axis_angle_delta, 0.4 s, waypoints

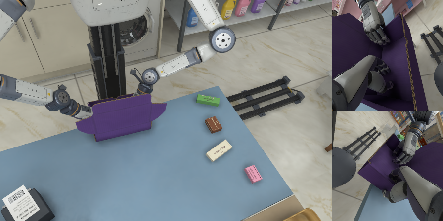R 271 -183 852, 18 -1 -98, 12 99 1, 21, tips 16 33 123, 21 70 125, 4 69 125, -12 67 122, -27 69 110. L 286 -7 839, 16 1 -99, -32 94 -5, 26, tips 15 -27 124, 21 -67 126, 4 -67 126, -12 -68 121, -28 -70 109. Base. Camera 916 -237 1856, -49 31 -81, 42 90 9

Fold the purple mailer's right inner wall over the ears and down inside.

right position: 0.0 -0.8 -0.1; rotation: -0.68 0.72 -0.16 0.3; gripper: 0.4; thumb: 0.0 0.9 -0.2; index: 0.0 -0.9 -0.2; middle: 0.0 -0.8 -0.2; ring: 0.0 -0.4 -0.1; little: 0.0 -0.3 0.0
left position: 0.0 0.1 -0.7; rotation: -0.99 0.01 0.17 0.5; gripper: 2.6; thumb: 0.6 0.1 0.0; index: 0.0 0.0 -0.1; middle: 0.0 0.0 0.0; little: 0.0 -0.1 0.0
base: 0.0 0.0 0.0
